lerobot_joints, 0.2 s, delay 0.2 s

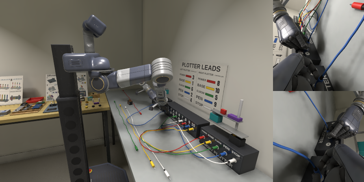R joints 29 99 -129 92 4 -4 49, 556 -41 46, 60 2 -80, 1 100 3, 1, tips 20 35 107, 19 57 107, 6 45 63, -10 43 56, -22 41 51. L joints 52 74 -100 89 99 -34 -78, 554 119 46, 55 -6 -84, 5 100 -4, 1, tips 19 -35 107, 19 -57 108, 7 -45 62, -10 -43 56, -22 -42 50. Torso joints 527. Base. Camera 42 -918 486, 28 92 -27, 95 -30 -1
{"right_j1.pos": 28.8, "right_j2.pos": 99.0, "right_j3.pos": -128.7, "right_j4.pos": 92.1, "right_j5.pos": 4.1, "right_j6.pos": -3.8, "right_j7.pos": 48.8, "right_grip.pos": 1, "right_thumb_x.pos": 19.6, "right_thumb_y.pos": 34.7, "right_thumb_z.pos": 106.7, "right_index_x.pos": 18.8, "right_index_y.pos": 56.8, "right_index_z.pos": 107.4, "right_middle_x.pos": 6.3, "right_middle_y.pos": 44.9, "right_middle_z.pos": 62.5, "right_ring_x.pos": -9.8, "right_ring_y.pos": 43.1, "right_ring_z.pos": 56.0, "right_little_x.pos": -21.8, "right_little_y.pos": 41.5, "right_little_z.pos": 50.8, "left_j1.pos": 51.6, "left_j2.pos": 74.3, "left_j3.pos": -100.1, "left_j4.pos": 89.0, "left_j5.pos": 98.7, "left_j6.pos": -33.9, "left_j7.pos": -78.1, "left_grip.pos": 1, "left_thumb_x.pos": 18.5, "left_thumb_y.pos": -34.7, "left_thumb_z.pos": 106.5, "left_index_x.pos": 18.9, "left_index_y.pos": -56.8, "left_index_z.pos": 108.2, "left_middle_x.pos": 6.6, "left_middle_y.pos": -44.8, "left_middle_z.pos": 62.5, "left_ring_x.pos": -10.2, "left_ring_y.pos": -43.4, "left_ring_z.pos": 55.9, "left_little_x.pos": -21.9, "left_little_y.pos": -41.7, "left_little_z.pos": 50.4, "t1.pos": 527.0, "forward.pos": 0.0, "left.pos": 0.0, "turn_left.pos": 0.0}

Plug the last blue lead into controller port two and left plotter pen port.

{"right_j1.pos": 28.9, "right_j2.pos": 99.2, "right_j3.pos": -128.7, "right_j4.pos": 92.4, "right_j5.pos": 4.2, "right_j6.pos": -4.0, "right_j7.pos": 48.8, "right_grip.pos": 0, "right_thumb_x.pos": 19.7, "right_thumb_y.pos": 33.8, "right_thumb_z.pos": 106.7, "right_index_x.pos": 19.4, "right_index_y.pos": 57.8, "right_index_z.pos": 107.5, "right_middle_x.pos": 6.3, "right_middle_y.pos": 44.7, "right_middle_z.pos": 63.2, "right_ring_x.pos": -9.9, "right_ring_y.pos": 43.3, "right_ring_z.pos": 55.9, "right_little_x.pos": -21.4, "right_little_y.pos": 41.5, "right_little_z.pos": 50.7, "left_j1.pos": 51.8, "left_j2.pos": 74.4, "left_j3.pos": -100.1, "left_j4.pos": 89.3, "left_j5.pos": 98.5, "left_j6.pos": -33.9, "left_j7.pos": -77.8, "left_grip.pos": 0, "left_thumb_x.pos": 18.7, "left_thumb_y.pos": -33.7, "left_thumb_z.pos": 106.5, "left_index_x.pos": 19.4, "left_index_y.pos": -57.7, "left_index_z.pos": 108.3, "left_middle_x.pos": 6.6, "left_middle_y.pos": -44.7, "left_middle_z.pos": 62.4, "left_ring_x.pos": -10.7, "left_ring_y.pos": -43.0, "left_ring_z.pos": 55.4, "left_little_x.pos": -21.4, "left_little_y.pos": -41.6, "left_little_z.pos": 50.3, "t1.pos": 527.0, "forward.pos": 0.1, "left.pos": 0.0, "turn_left.pos": 0.0}
